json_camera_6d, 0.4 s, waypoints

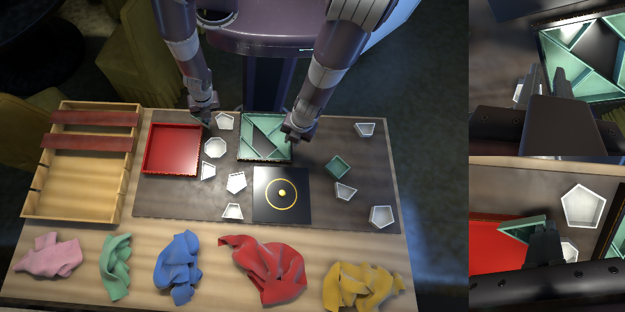R -96 -137 855, 1 33 94, 98 -18 5, 2. L 194 -53 803, 3 34 94, -90 -39 17, 22. Base. Camera 1645, -3 -34 -94
{"right": {"position": [-0.096, -0.137, 0.855], "rotation": [-0.187, -0.928, 0.324, 0.982, -0.180, 0.050], "gripper": 0.002}, "left": {"position": [0.194, -0.053, 0.803], "rotation": [-0.428, 0.855, -0.294, -0.903, -0.393, 0.171], "gripper": 0.022}, "base": [0.000, 0.000, 0.000]}

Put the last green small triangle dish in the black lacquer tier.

{"right": {"position": [0.018, -0.101, 0.839], "rotation": [0.420, -0.861, 0.287, 0.907, 0.388, -0.165], "gripper": 0.000}, "left": {"position": [0.293, -0.012, 0.786], "rotation": [-0.634, 0.736, -0.239, -0.773, -0.588, 0.239], "gripper": 0.022}, "base": [0.000, 0.000, 0.000]}
